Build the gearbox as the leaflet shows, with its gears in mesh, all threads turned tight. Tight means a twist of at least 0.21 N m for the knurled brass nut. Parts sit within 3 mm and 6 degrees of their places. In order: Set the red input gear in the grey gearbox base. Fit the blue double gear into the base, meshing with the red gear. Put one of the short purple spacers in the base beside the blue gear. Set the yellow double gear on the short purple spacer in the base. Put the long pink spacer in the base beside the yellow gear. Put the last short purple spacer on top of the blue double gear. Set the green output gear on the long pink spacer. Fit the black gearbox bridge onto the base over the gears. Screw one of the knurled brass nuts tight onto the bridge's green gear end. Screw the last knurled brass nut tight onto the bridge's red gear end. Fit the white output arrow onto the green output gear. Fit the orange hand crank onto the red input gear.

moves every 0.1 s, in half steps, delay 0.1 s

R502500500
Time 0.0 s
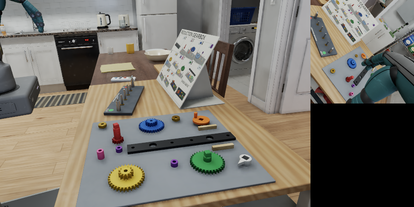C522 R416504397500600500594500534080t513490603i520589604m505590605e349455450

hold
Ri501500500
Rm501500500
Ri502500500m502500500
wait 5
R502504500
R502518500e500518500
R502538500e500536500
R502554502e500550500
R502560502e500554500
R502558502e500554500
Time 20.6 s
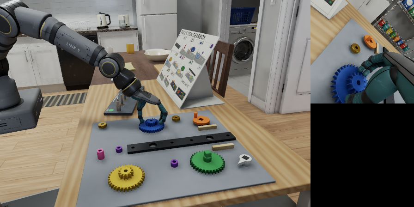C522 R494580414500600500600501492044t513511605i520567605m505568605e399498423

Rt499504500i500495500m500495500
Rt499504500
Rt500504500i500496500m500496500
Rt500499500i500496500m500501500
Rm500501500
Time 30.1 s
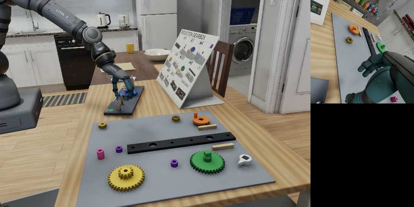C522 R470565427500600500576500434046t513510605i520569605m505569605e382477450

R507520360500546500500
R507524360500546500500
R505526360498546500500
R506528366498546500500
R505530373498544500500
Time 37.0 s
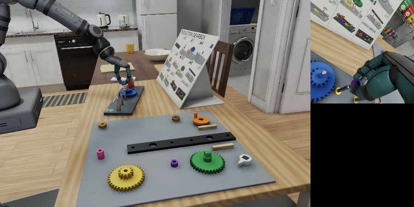C522 R465564473500600500594500467010t513526604i520547605m505549605e376476459

R504528500
R504526500
R504516500
R502510498
R500512498
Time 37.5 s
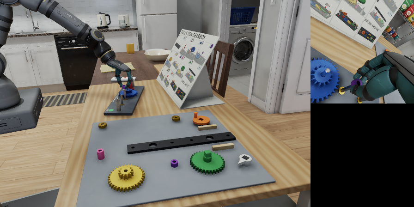C522 R466568473500600500594500467010t513526604i520547605m505549605e378477461

R500512498
hold
hold
hold
R500518500
R500534500
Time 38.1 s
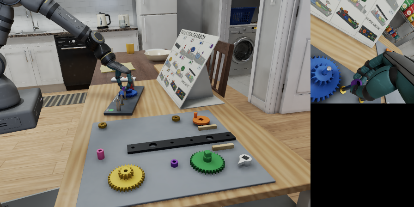C522 R466570473500600500594500467010t513526604i520547605m505549605e379478461

R500548500
R502550500
R500542500
R500530500
R500518500
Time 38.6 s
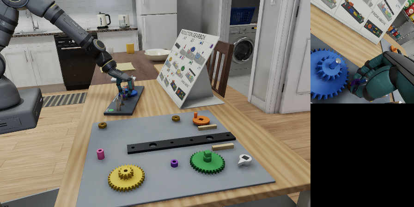C522 R466579473500600500594500467010t513526605i520547605m505549605e383481466

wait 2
Rm500493496
Rt501514496m500492496
Rt501515495i498493497
Rt500508498i499497499m500496499
Rt500499500i501500500m499500500
R500500500i500501500m500501500
Rt500498500i500502500m500502500
Rt500498500i500502500m500502500
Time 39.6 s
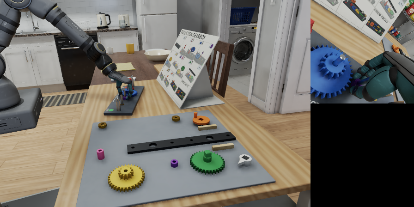C522 R466581473500600500594500467013t513524605i520549605m505551605e383481466

Rt500497500i500503500m500503500
Rt500493500i500511500m500509500
R502498498t500488500i500516500m500514500
Rt500487500i500517500m500515500
Rt500492500
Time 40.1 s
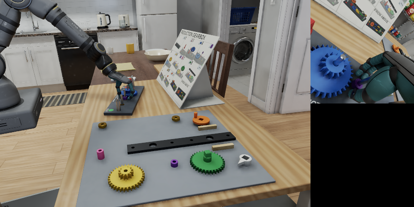C522 R466581473500600500594500467038t512514605i520564605m505564605e383481466

hold
hold
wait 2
R500488500
R500464500
R502434496
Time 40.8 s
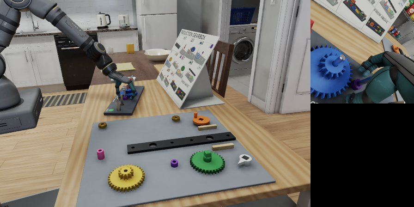C522 R466580473500600500594500467046t512510605i520569605m505569605e382480465

R501406492
R504400467500504502500
R508410433500506502500
R514434398500510502500
R515456375500512500500
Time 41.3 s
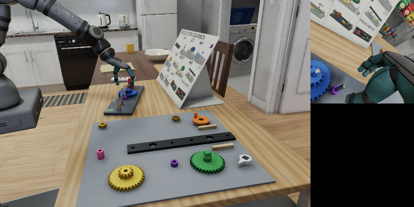C522 R467562466500600500594500465046t512510605i520569605m505569605e375475456

R516476365500512500500
R517488361500514500500
R519496359500514500500
R517502359500514500500
R517508359500512500500
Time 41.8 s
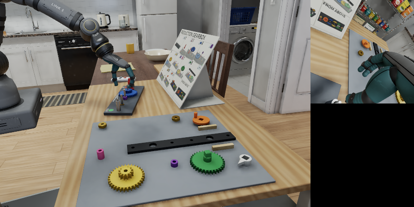C522 R470557438500600500590500456046t512510605i520569605m505569605e376475449

R517510359500512500500
R517514359500514500500
R517516359500514498500
R517518361498514498500e535528439
R515520359498514500500e536534435
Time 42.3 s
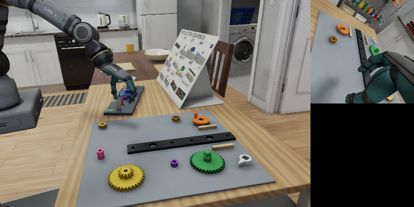C522 R474560408500600501585501448046t512510605i520569605m505569605e384479439

R515522361498514500500
R515524361500512500500
R518526363500512498500
R518528363500512498500
R516530367500514498500
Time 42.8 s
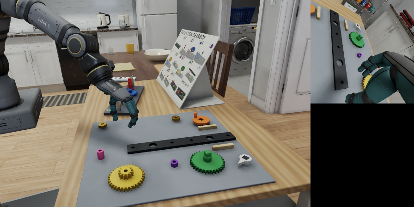C522 R478566375499600501579501439046t512510605i520569605m505569605e392490424

R515532373498512498500
R513532392498510498500
R510530416498508498500
R506524447
hold
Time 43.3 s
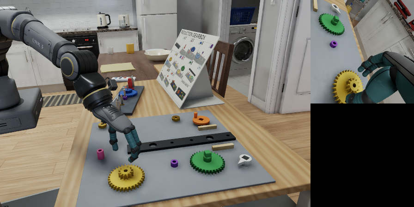C522 R480572355500600500575500434046t512510605i520569605m505569605e397505413

hold
hold
hold
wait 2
R502498502
hold
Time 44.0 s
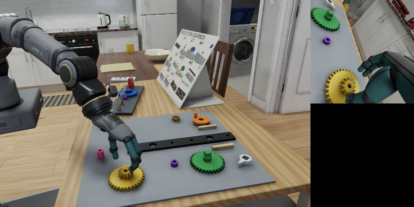C522 R481573353500600500575500433046t512510605i520569605m505569605e397506412

hold
hold
R500520502
R500538502
R500544502
R500534500
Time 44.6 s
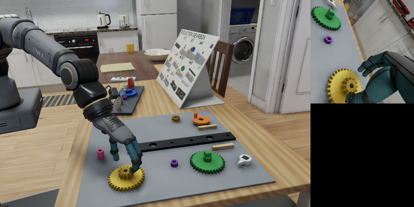C522 R481577353500600500575500433046t512510605i520569605m505569605e398508412

R500520500
hold
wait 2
Rt500504500i500497500m500497500
Rt500506500i500495500m500495500
Rt500506500i500495500m500495500
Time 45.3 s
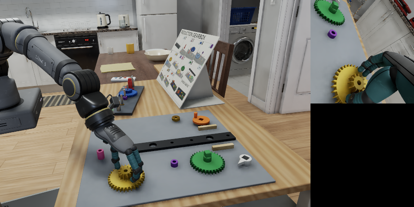C522 R481580353500600500575500433044t512511605i520568605m505568605e399509412

Rt500505500i500495500m500495500
Rt500504500i500495500m500495500
Rt500504500i500495500m500495500
Rt500505500i500495500m500495500
Rt500501500i500495500m500497500
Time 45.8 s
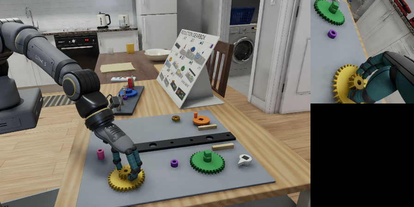C522 R481580353500600500575500433030t512517605i520560605m505561606e399509412

Rt500504499i500499500m500498499
Rt501511497i499497499m500496498
Rt502518495i499494498m500493497
Ri499493498
R500496502t500510498i499495499m500494499
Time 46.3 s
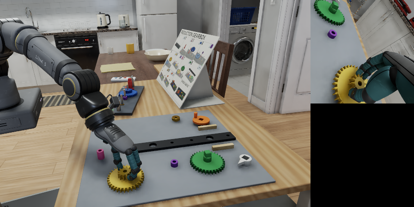C522 R481580353500600500575500433025t513521604i520559605m505559605e399509412

R499480508i499494499
R499460522500498502500
R495448555500494502500t501511498m500493498
R491444588500490500500i500494499
R486452617500486500500t501513497
